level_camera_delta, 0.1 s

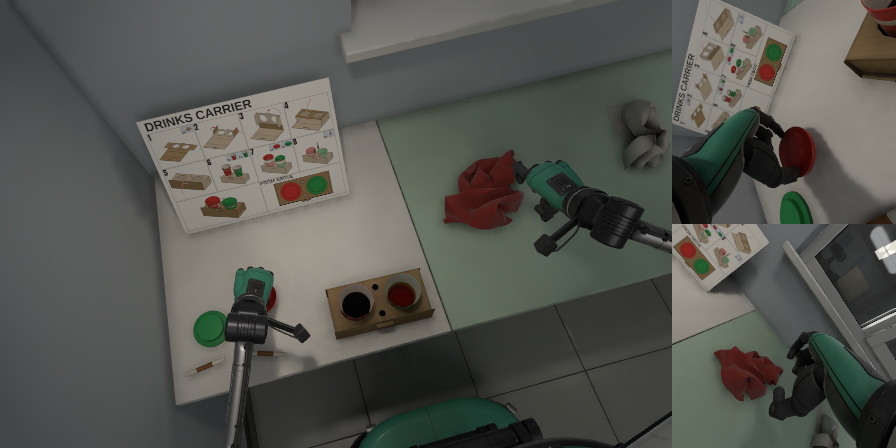R 335 818 436, 3 96 29, -47 -24 85, 31, tips 16 15 107, 16 78 108, 6 43 74, -10 40 66, -21 39 60. L -227 973 289, -33 94 8, -20 2 -98, 33, tips 14 -13 125, 15 -78 125, 6 -44 64, -10 -41 57, -22 -41 52. Base. Camera 1035, -5 90 42, 100 5 0

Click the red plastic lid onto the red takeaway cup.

R500500500500500500499t500500500i500500500m500500500r500500500l500500500 L533463496500511499485t501485498i501515498m500500499r500500500l500500499 B500500500
